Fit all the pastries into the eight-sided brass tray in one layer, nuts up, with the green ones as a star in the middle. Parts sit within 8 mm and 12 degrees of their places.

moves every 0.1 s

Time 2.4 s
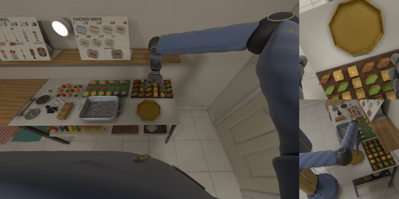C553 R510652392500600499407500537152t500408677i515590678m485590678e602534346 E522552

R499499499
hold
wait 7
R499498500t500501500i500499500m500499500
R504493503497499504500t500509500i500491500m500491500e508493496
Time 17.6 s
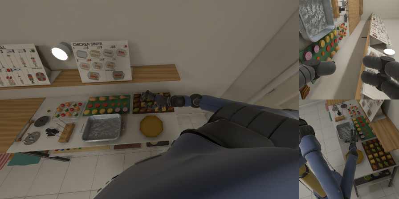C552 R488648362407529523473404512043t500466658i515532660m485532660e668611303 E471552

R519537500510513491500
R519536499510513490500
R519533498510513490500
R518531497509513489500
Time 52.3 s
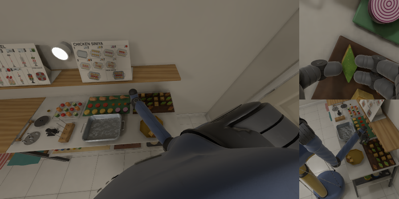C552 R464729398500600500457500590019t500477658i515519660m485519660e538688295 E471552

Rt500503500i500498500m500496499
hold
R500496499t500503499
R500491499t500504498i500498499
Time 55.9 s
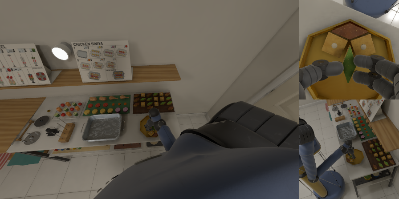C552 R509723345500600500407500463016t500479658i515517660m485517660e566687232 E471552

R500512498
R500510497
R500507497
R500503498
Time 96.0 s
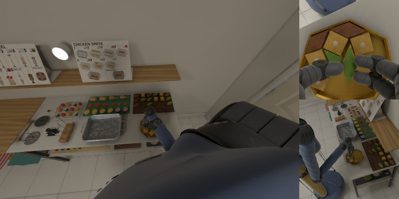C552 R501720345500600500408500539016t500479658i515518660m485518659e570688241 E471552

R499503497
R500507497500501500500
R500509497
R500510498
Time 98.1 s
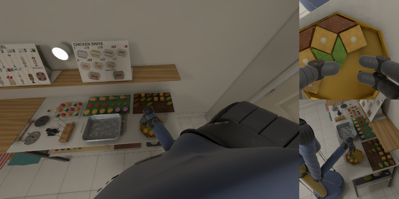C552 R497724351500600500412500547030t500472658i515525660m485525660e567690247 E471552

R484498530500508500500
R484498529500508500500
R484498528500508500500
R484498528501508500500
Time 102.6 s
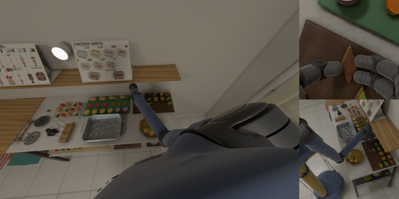C552 R463729415500600500456500590019t500477658i515518659m485519660e530684307 E471552

hold
R500496499i500497500
R500493499t500504498i500497499m500495498
R503493495501499500500t500504498
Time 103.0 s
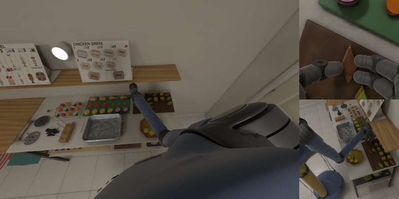C552 R463728415500600500457500590018t500478659i515518660m485519660e530684307 E471552

R509496488500497500500i500497499
R516498482500494500500t500505498m500495498
R519498478500493500500i500497499
R521495475500493500500
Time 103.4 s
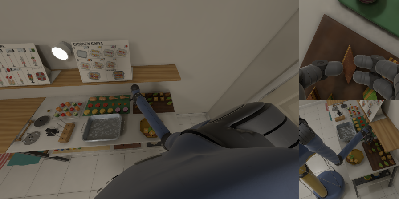C552 R469727409500600501450499587016t500479659i515517660m485518660e536686300 E471552

R521488475500494500500i500496499m500495498
R521483476500494500500
R521483476499493499500t500505498m500494498e517504485
R521488475499493499500e517504484
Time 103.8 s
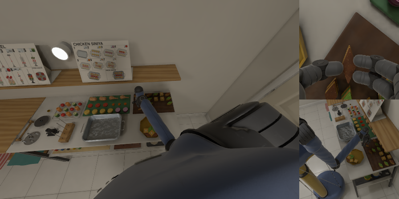C552 R478721399500600501442499581016t500479659i515516660m485517660e543689291 E471552

R521494475499494500500e515504480
R521498476499494500500e513504477
R520499476499493499500e512504476
R520499475500493499500e513503476
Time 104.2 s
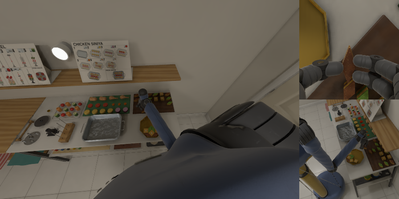C552 R487720389500600500434499575015t500479659i515516660m485517660e549691281 E471552

R521499475500494500500e513502475
R522499475500494500500e512502474
R521500475499493499500e511501474
R521500475499493499500e511500475
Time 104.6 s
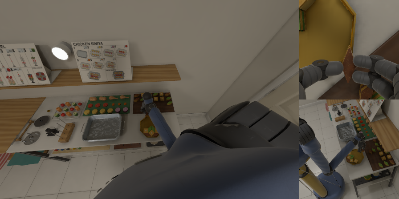C552 R496720379500600500427499568015t500479659i515516660m485517660e555692270 E471552

R520499476500493500500
R521499476500494500500
R521499475500494499500
R521499475500493499500
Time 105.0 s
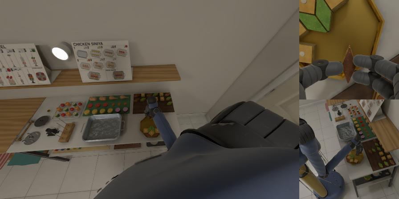C552 R505720369500600500421499561015t500479659i515516660m485517660e560691257 E471552

R521499476500493500500
R521499476500494500500
R521499475500494499500
R521499475500493499500
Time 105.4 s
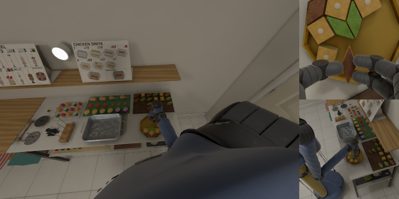C552 R513720361499600501416499554015t500479659i515516660m485517660e564690244 E471552

R521499476499493500500
R521499476499494500500
R521499475500494499500
R518499478500494499500e515492476
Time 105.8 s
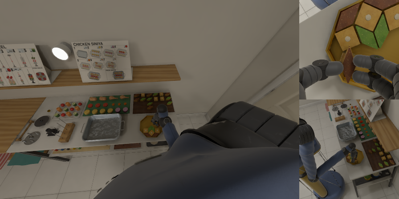C552 R523720351499600500411499546015t500479659i515516660m485517660e566687231 E471552

R515499483500493499500e515494483
R509499489500495500500e508497490
R503500494500498500500e502499495
hold
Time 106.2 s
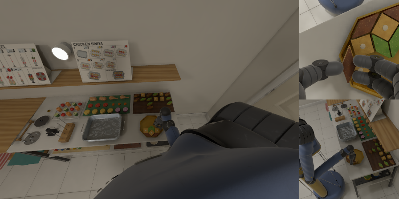C552 R528720345499600500408499538015t500479659i515516660m485517660e569685226 E471552

R499499500
hold
hold
R500502498500501500500
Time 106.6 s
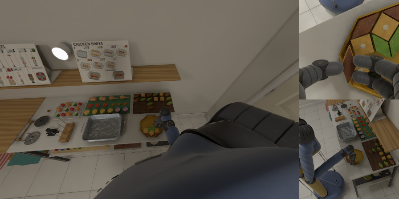C552 R528720345500600500408500538015t500479659i515516660m485517660e570685226 E471552

R500506497500502500500
R499509498
R499510499
R499511499
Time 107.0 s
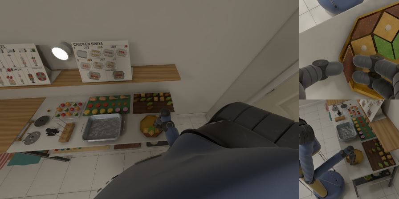C552 R528724345500600500408500540015t500479659i515516660m485517660e570684225 E471552

R500511499
R500508498e503499498
R500505498e507499501
R500502499e505499501
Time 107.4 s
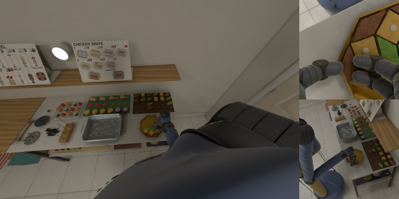C552 R528728344500600500408500540015t500479659i515516660m485517660e571684224 E471552

hold
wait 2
R499498499t500503499i500499500m500497499
Rt500501500i500499500m500499500
R499498499t500498500i500502500m500502500
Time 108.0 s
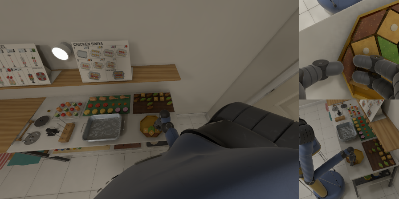C552 R528728344500600500408500540015t500479659i515516660m485517661e572684224 E471552

R499497499t500497500i500503500m500503500
R500494499t500495500i500505500m500505500
R501492502500501500500t500494500i500509500m500508500
R506490516500505500500t500496499
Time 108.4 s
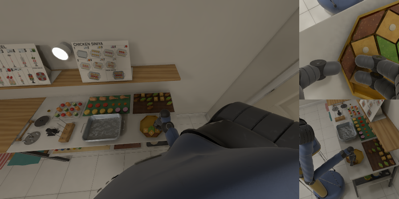C552 R528726345500600500408500540024t500474660i515521660m485522661e572684225 E471552

R511490532500510500500
R515493544500512499500
R517497549500512499500
R518498550500512500500
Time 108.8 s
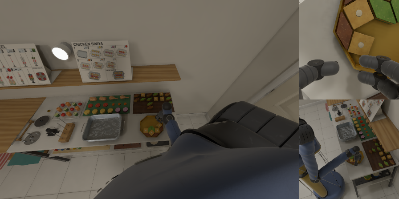C552 R533724359500600500415500552031t500472658i515526660m485526661e567689240 E471552

R518498549500512500500
R518498549501512499500
R519498549501511499500
R519498549501511499500
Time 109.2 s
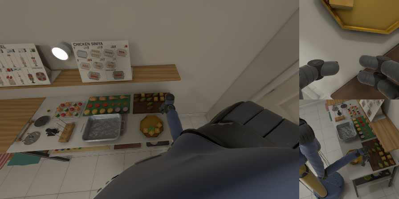C552 R542724383499600499427500568031t500472658i515526660m485526661e563691260 E471552

R519498549501512499500
R519498549501512499500
R518498549501512499500
R518502549501512499500
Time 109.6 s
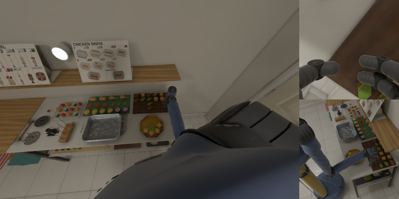C552 R550724404500600499440500580031t500472658i515526660m485526661e562690280 E471552

R518506547501512500500
R513505536501512500500
R509501523501511499500
R504498510
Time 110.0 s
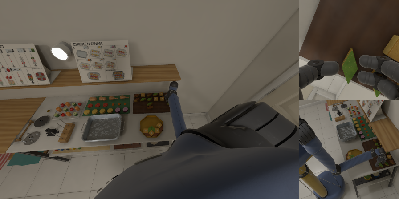C552 R557727420500600499455501589031t500472658i515526660m485526661e561688294 E471552

R501497502501502500500
hold
R499499498501500500500
hold
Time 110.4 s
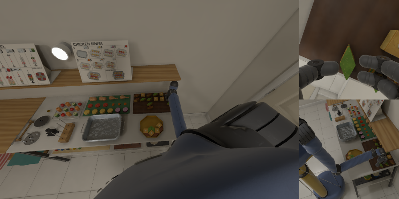C552 R557726421500600500456500590031t500472658i515526660m485526661e561688295 E471552

R500499499
R501498498
R502499497
R501503497
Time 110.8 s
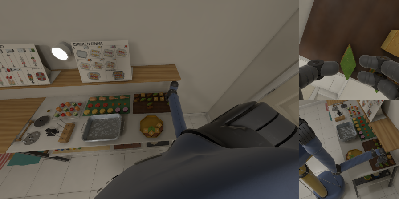C552 R557727421500600500456500590031t500472658i515526660m485526661e561688294 E471552

R500506498
R499504499
hold
hold
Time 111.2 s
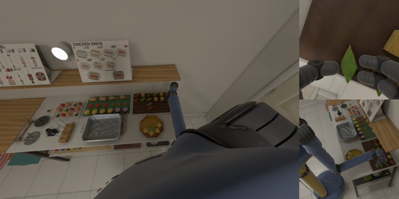C552 R557729421500600500456500590031t500472658i515526660m485526661e560688294 E471552

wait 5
Rt500506500i500495499m500494499
hold
Ri500495500
Rt500503500i500495500m500495500
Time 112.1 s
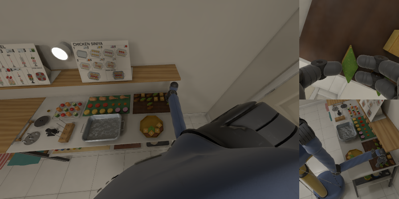C552 R557729421500600500456500590022t500477659i515522660m485521660e560688294 E471552

Rt500498500i500495500m500500501
Ri500495500
Rt500500499i500500499m500499499
Rt500503499i500500499m500497499
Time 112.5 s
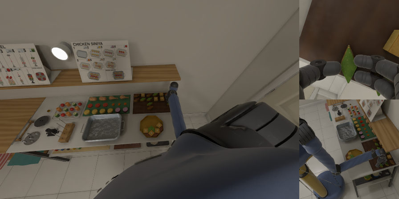C552 R557729421500600500456500590021t500476659i515517660m485520661e560688294 E471552

Rt500504499i500499499
Ri500499500
Rm500497499
Ri500498500
Rt500503498i500498499m500496498
hold
R499496499t500504498i500497499m500496498
